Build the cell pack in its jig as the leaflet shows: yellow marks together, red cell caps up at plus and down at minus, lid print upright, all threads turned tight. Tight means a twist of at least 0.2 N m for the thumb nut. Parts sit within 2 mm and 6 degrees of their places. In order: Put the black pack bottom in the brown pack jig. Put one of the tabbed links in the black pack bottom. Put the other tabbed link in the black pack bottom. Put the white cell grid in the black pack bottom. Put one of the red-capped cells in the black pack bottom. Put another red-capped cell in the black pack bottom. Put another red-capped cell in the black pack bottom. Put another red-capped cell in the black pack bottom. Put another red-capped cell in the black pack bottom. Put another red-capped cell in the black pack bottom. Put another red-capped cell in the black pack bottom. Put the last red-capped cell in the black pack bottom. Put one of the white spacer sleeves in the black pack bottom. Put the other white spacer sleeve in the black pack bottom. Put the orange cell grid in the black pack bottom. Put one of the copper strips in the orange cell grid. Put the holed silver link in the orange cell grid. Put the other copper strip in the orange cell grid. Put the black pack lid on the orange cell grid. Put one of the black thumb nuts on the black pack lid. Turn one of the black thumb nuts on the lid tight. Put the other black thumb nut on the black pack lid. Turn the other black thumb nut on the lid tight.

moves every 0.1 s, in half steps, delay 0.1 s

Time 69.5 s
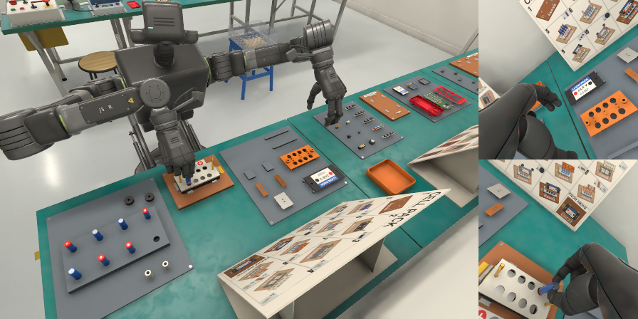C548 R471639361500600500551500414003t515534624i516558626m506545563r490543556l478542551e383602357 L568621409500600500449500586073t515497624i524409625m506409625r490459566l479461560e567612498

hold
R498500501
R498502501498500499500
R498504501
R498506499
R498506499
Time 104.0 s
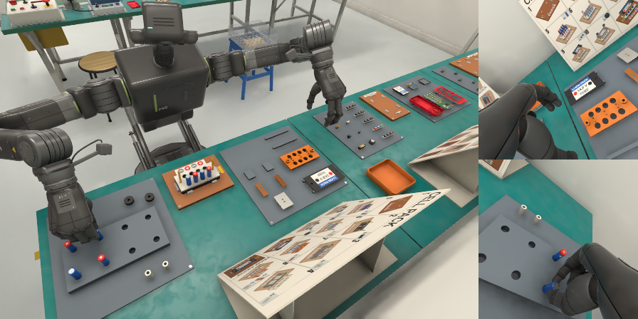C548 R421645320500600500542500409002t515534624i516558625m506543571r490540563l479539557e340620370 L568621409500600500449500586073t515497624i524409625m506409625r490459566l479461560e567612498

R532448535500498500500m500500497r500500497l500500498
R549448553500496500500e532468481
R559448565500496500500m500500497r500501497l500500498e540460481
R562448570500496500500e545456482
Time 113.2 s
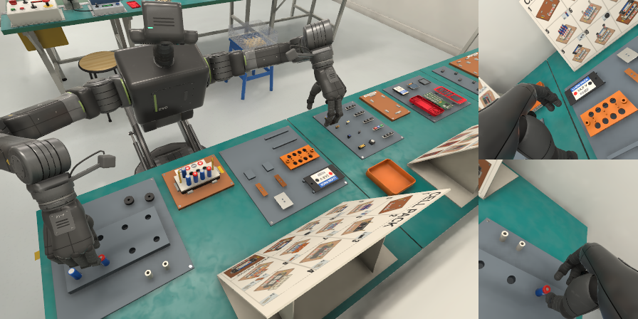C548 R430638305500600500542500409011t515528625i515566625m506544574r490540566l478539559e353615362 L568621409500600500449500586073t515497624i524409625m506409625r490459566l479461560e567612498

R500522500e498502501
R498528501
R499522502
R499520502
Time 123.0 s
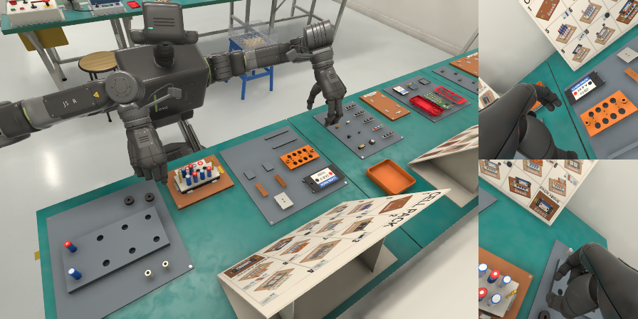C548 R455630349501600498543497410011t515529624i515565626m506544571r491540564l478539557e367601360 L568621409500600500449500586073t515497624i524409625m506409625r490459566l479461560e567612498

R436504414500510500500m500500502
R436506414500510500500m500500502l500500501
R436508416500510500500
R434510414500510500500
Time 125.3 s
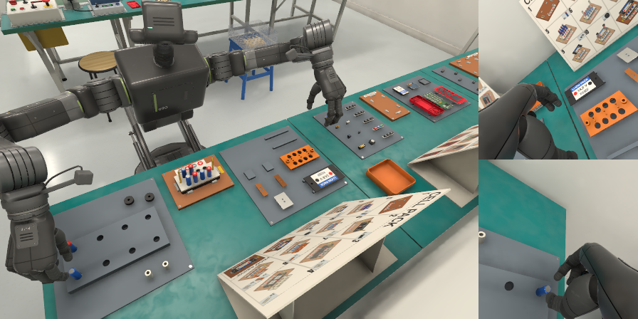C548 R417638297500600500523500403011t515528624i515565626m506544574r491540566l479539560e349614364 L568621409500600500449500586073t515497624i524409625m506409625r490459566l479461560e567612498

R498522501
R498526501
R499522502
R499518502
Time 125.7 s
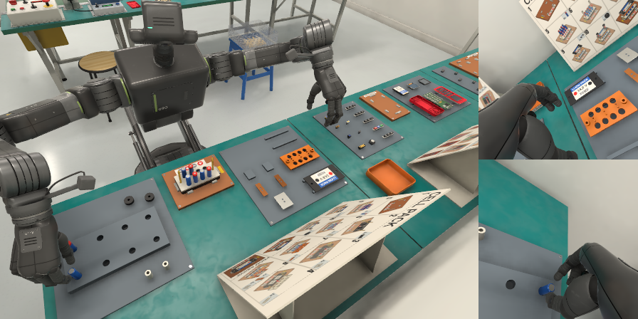C548 R417643297500600500523500403011t515528624i515565626m506544574r491540566l479539560e348616365 L568621409500600500449500586073t515497624i524409625m506409625r490459566l479461560e567612498

R499516502
R501508502
hold
R501498502
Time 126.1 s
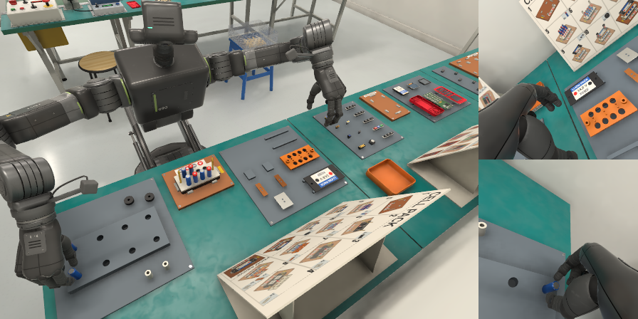C548 R417646297500600500523500403011t515528624i515565626m506544574r491540566l479539560e348617365 L568621409500600500449500586073t515497624i524409625m506409625r490459566l479461560e567612498

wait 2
Rt500505500i501493500
hold
Rt500505500i501493500
Rt500504500i501493500
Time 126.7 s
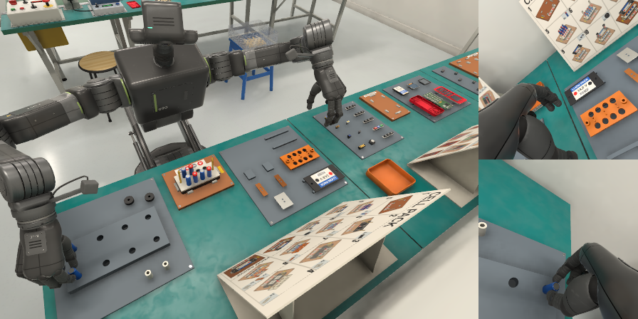C548 R417646297500600500523500403005t515532624i516560626m506544574r491540566l479539560e348617365 L568621409500600500449500586073t515497624i524409625m506409625r490459566l479461560e567612498

Rt500503499i500495498
Rt500507497i501491496m500499499r500500499l500500498
Rt501512496i502488495m500500497r500500497
Ri502489496l501500497
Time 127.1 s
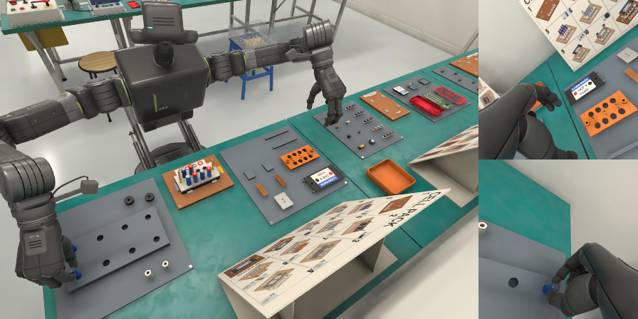C548 R417646297500600500523500403003t515533624i516557625m506544572r491540564l478539558e348617365 L568621409500600500449500586073t515497624i524409625m506409625r490459566l479461560e567612498

R499488502m500500497r499500497
R501470504m500500497r499500497l501501498
R513456519500498500500m500500497r500500497l501500498e510478497
R533452545500496500500m500500497r500500497l500500498
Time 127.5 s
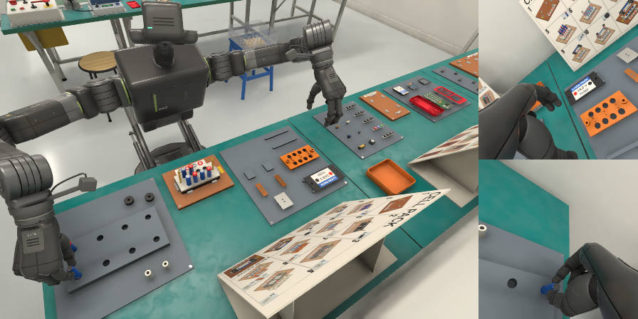C548 R418641298500600500524500403003t515533624i516557625m506544569r490540561l479540555e349615365 L568621409500600500449500586073t515497624i524409625m506409625r490459566l479461560e567612498

R551454569500492500500
R560458579500492500500m500500497r500501497l500500498
R564458584500490500500
R564462584500490500500m500500497l500501498e531470492
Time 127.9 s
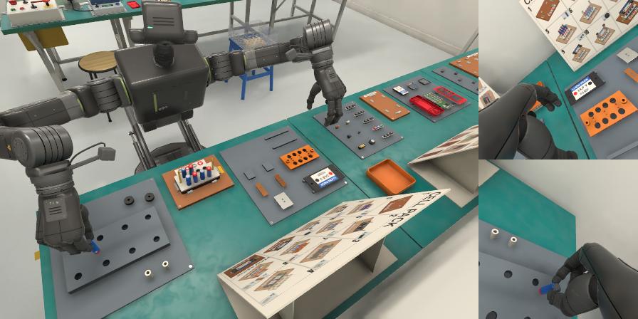C548 R429633313500600500529500404003t515533624i516557625m507544565r490541557l479540553e352611364 L568621409500600500449500586073t515497624i524409625m506409625r490459566l479461560e567612498

R564462586500490500500e533464493
R564464586502492499500m500501498r499501499l500501499
R565468588502490499500
R567470588502490499500
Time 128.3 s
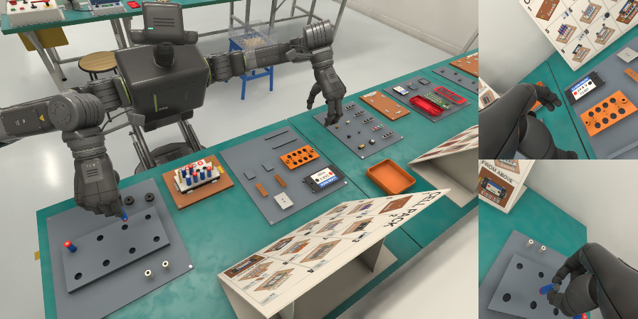C548 R441627328500600500534500406003t515533624i516557625m507545563r490542556l478541552e357606363 L568622409500600500449500586073t515497624i524409625m506409625r490459566l479461560e567612498

R564474586500490500500r500501499l500501499
R567474588500490500500e557460495
R567480590500490500500e562458498
R565484588500490500500e566462499
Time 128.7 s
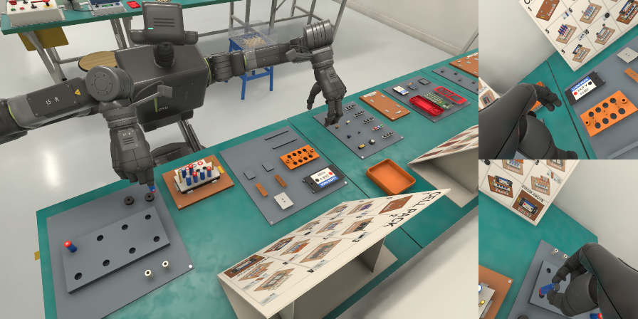C548 R456622347500600499541500409003t515533624i516557625m507545563r490543556l478542551e370597361 L568621409500600500449500586073t515497624i524409625m506409625r490459566l479461560e567612498

R565492590500490500500e568468499
R565500588502490499500e571470502
R564516586502490499500e573478501
R558534580502490499500e568488500
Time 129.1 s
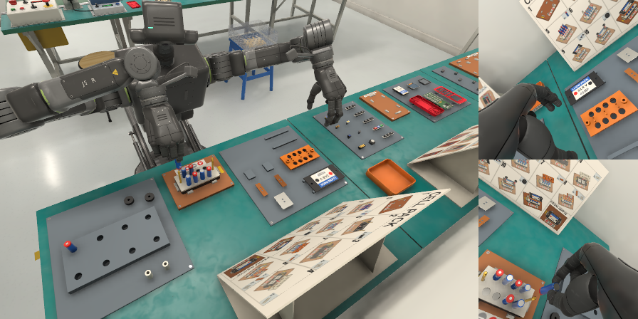C548 R468622363500600499547500412003t515533624i516557625m507545563r490543555l478542551e381592361 L568622409500600500449500586073t515497624i524409625m506409625r490459566l479461560e567612498

R546552562500492500500
R527564538
R511564518
R502552506
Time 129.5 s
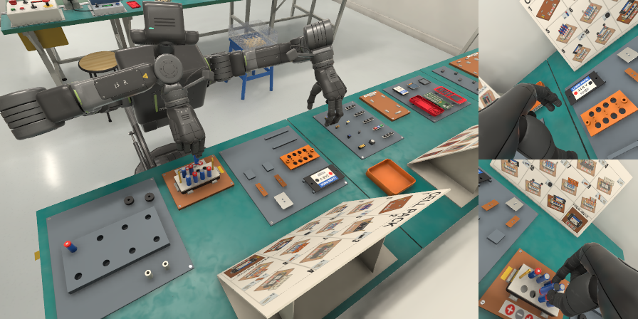C548 R477634374499600499550500414003t515533624i516557625m507545563r490543555l478542551e393592360 L568622409500600500449500586073t515497624i524409625m506409625r490459566l479461560e567612498

R499532502
R496514501
Rt502512496
hold
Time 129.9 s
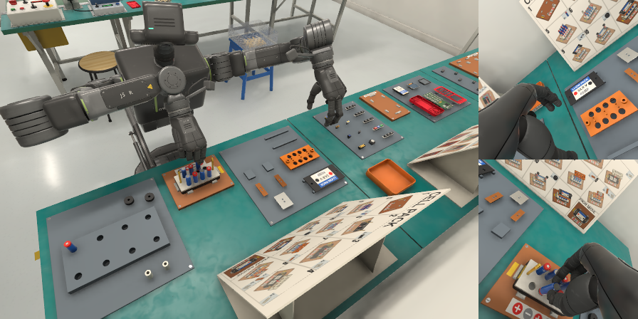C548 R477639374499600499550500414003t515533624i516557626m507545563r490543555l478542551e393594359 L568621409500600500449500586073t515497624i524409625m506409625r490459566l479461560e567612498

hold
hold
hold
R496498499
hold
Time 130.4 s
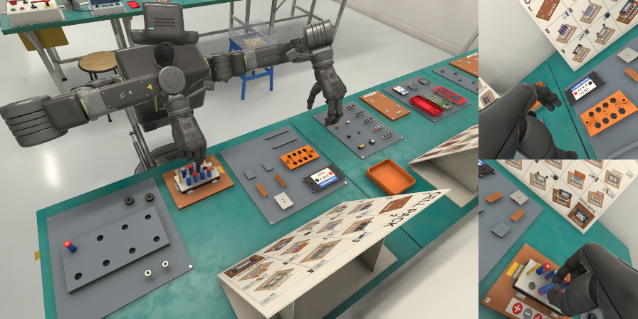C548 R476639374499600500550500414003t515533624i516557626m507545563r490543555l478542551e393594359 L568622409500600500449500586073t515497624i524409625m506409625r490459566l479461560e567612498

hold
hold
R500500500
R500502500499498502500
R500504500
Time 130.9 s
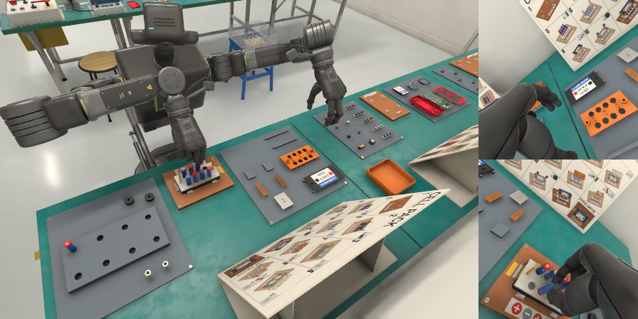C548 R476639374499600499550500414003t515533624i516557626m507545563r490543555l478542551e393595359 L568621409500600500449500586073t515497624i524409625m506409625r490459566l479461560e567612498

R498504499
R498506499
R496506499
hold
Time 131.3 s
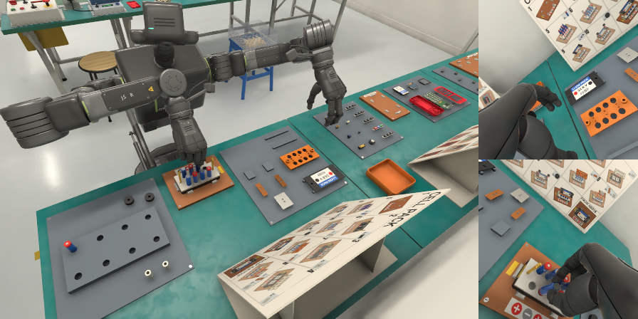C548 R477641373498600499551500414003t515534624i516557626m507545563r490543555l478542551e394595359 L568622409500600500449500586073t515497624i524409625m506409625r490459566l479461560e567612498

Rt502511497
R498498501
hold
hold
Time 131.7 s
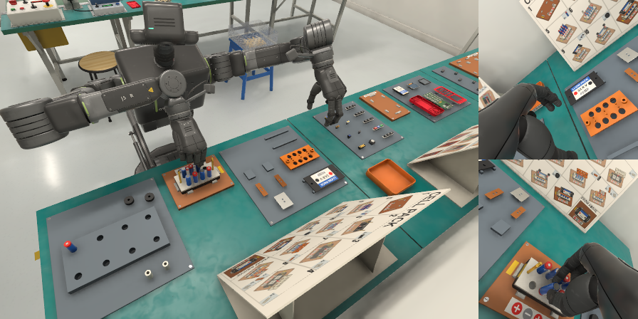C548 R476641373498600499551500414003t516533624i516557626m507545563r490543555l478542551e394595359 L568621409500600500449500586073t515497624i524409625m506409625r490459566l479461560e567612498

R498506501
R499512502
R499512502
R498508501
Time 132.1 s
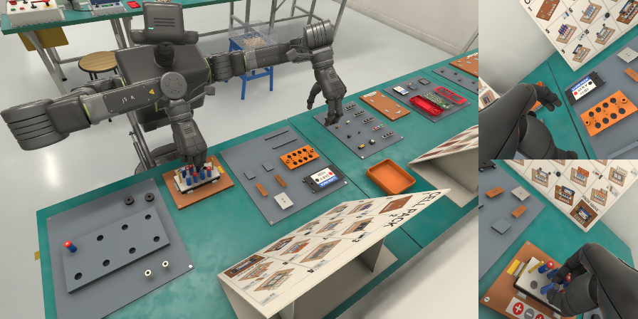C548 R477643373498600499551500414003t516533624i516557626m507545563r490543555l478542551e394596359 L568622409500600500449500586073t515497624i524409625m506409625r490459566l479461560e567612498

hold
R496500501
hold
hold
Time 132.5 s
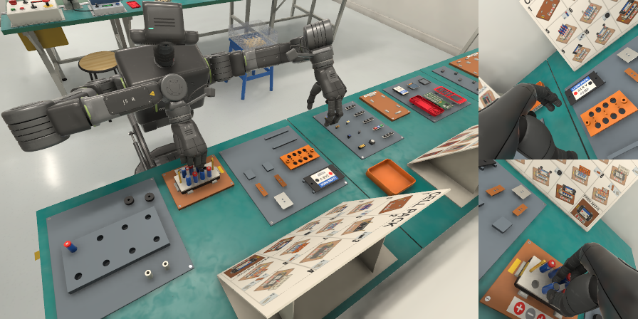C548 R477644374498600499551500414003t516533624i516557626m507545563r490543555l478542551e394597358 L568621409500600500449500586073t515497624i524409625m506409625r490459566l479461560e567612498

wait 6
Rt501506498i501495498
Rt500501500i500499500
Rt500499500i500501500
Rt500498500i500501500
R498498501t500498500i500502500
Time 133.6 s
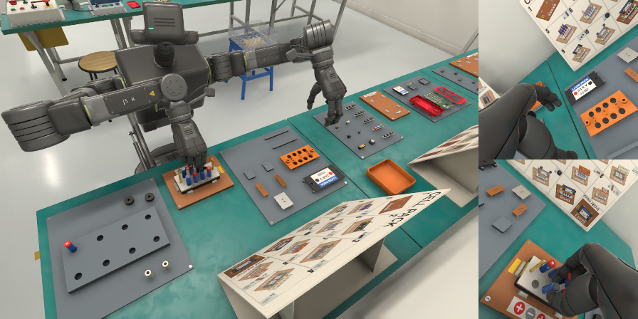C548 R476644374498600499551500414005t516532624i516559626m507545563r490543555l478542551e394597358 L568621409500600500449500586073t515497624i524409625m506409625r490459566l479461560e567612498

Rt500497500i499502500
Rt500497500i499503500
Rt500499500i499503500m500500501r500500501
hold
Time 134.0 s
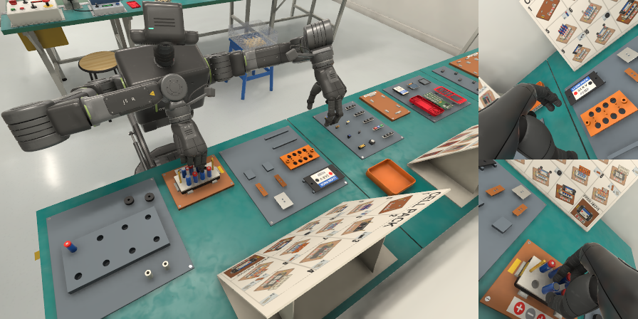C548 R477644373498600499551500414010t516529624i515562626m507545563r490543556l478542551e394597358 L568622409500600500449500586073t515497624i524409625m506409625r490459566l479461560e567612498

Ri500501500
hold
hold
R498488501
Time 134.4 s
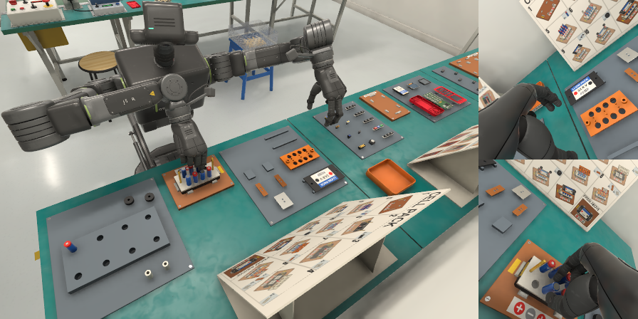C548 R477644373498600499551500414010t516529624i515563626m507545564r490543556l478542551e394597358 L568622409500600500449500586073t515497624i524409625m506409625r490459566l479461560e567612498

R498470501e500484508
R488452493499502498500i500502500m500498503r500499502l500499501e484478510
R472442479500504500500m500499503r500500504l501498505
R450446459500506500500m500497505r500499503l501499504
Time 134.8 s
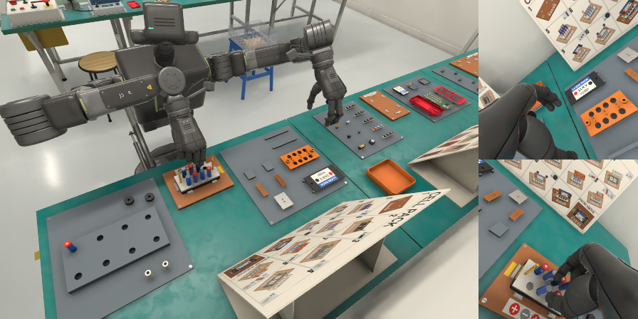C548 R476637373499600499550499414010t516529624i515564626m507544565r490542558l478541551e393594359 L569621409500600500449500586073t515497624i524409625m506409625r490459566l479461560e567612498

R433460441500508500500m500500507r500498507l501498504
R422476432501510498500l501498503
R416486427502510499500l501499503e412526505
R417494429500510500500m499500502r500500502e415528508
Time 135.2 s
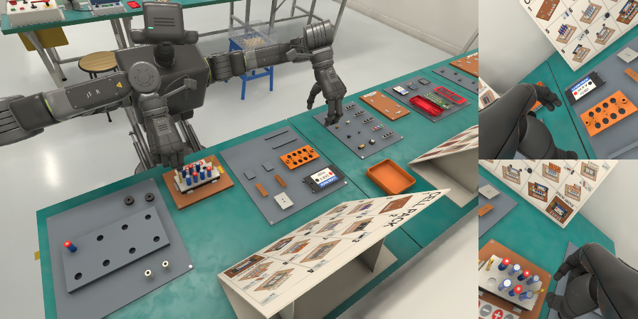C548 R460630359499600500545500411010t516529624i515565626m507544573r490540565l479538558e374597360 L568622409500600500449500586073t515497624i524409625m506409625r490459566l479461560e567612498

R419498430498510501500l500500501e418530511
R417502429500510500500t499500500m500500501l500500501
R417504429500510500500
R417504429500512500500l500501501
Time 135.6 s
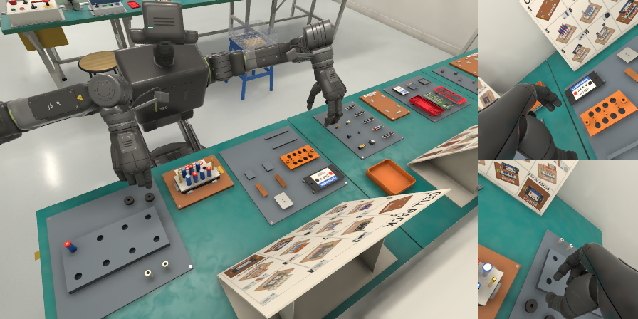C548 R446631346499600500539500408010t515529624i515565626m506543574r490540566l479538559e362602362 L568622409500600500449500586073t515497624i524409625m506409625r490459566l479461560e567612498

R419506430500510500500
R419510430500510500500e444530523
R419512428498510499500
R419512430498510499500
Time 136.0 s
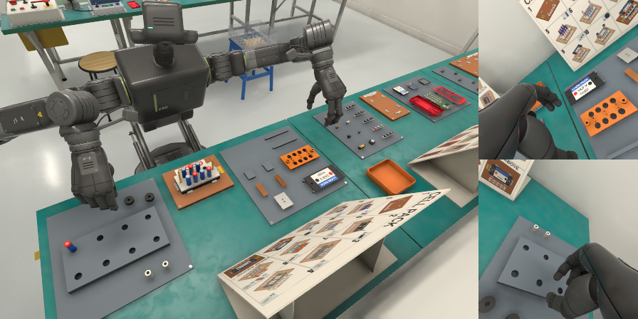C548 R428633330500600500532500405010t515529624i515565626m506543574r490540566l479539560e346610367 L568621409500600500449500586073t515497624i524409625m506409625r490459566l479461560e567612498

R419514430500510500500
R425514435500510500500
R433514443500510500500
R449514456
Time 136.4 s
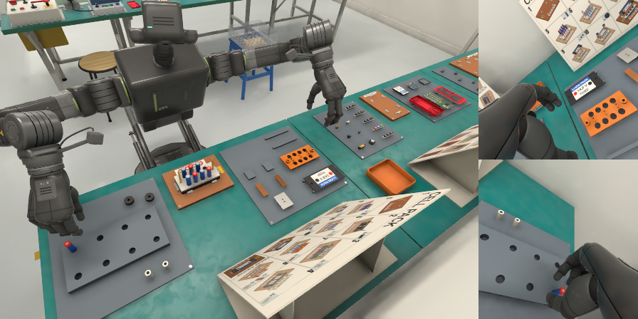C548 R413636317500600501525500403010t515529624i515565626m506543574r490540566l479539560e340616371 L568621409500600500449500586073t515497624i524409625m506409625r490459566l479461560e567612498

R463512469498504501500
R476508481498504501500
R490504492
hold
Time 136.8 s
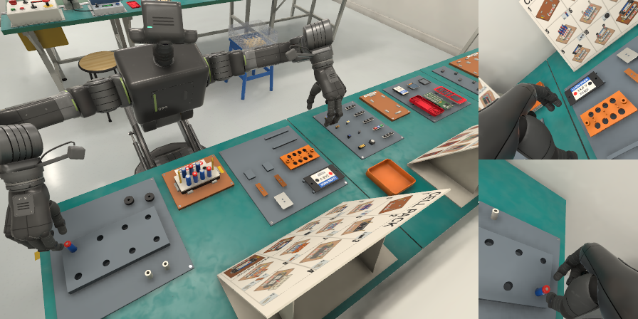C548 R408638312500600500523500403010t515529624i515565626m506543574r490540566l479539560e338618372 L568621409500600500449500586073t515497624i524409625m506409625r490459566l479461560e567612498

R501498502
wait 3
R501496504
hold
hold
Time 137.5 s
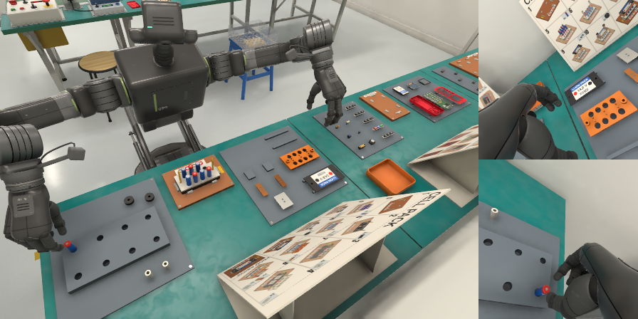C548 R408638312500600500523500403010t515529624i515565626m506543574r490540566l479539560e338618372 L568621409500600500449500586073t515497624i524409625m506409625r490459566l479461560e567612498

hold
R501510502
R501524502
R501528502
R499522502
